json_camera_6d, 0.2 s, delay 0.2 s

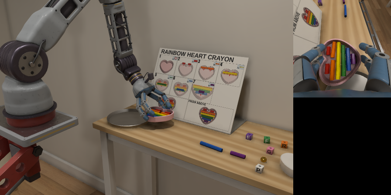R 46 55 1240, 55 80 -23, -68 26 -69, 86, tips 18 -51 146, 18 51 147, -18 57 146, -18 -57 146. Base. Camera 535, -3 -94 -33
{"arm": {"position": [0.046, 0.055, 1.240], "rotation": [0.492, -0.533, -0.688, -0.678, 0.260, -0.687], "gripper": 0.086, "thumb": [0.018, -0.051, 0.146], "index": [0.018, 0.051, 0.147], "middle": [-0.018, 0.057, 0.146], "ring": [-0.018, -0.057, 0.146]}, "base": [0.000, 0.000, 0.000]}

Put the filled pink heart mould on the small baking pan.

{"arm": {"position": [-0.021, 0.045, 1.272], "rotation": [0.491, -0.535, -0.687, -0.679, 0.260, -0.687], "gripper": 0.087, "thumb": [0.018, -0.051, 0.146], "index": [0.018, 0.051, 0.147], "middle": [-0.018, 0.030, 0.146], "ring": [-0.018, -0.031, 0.146]}, "base": [0.000, 0.000, 0.000]}
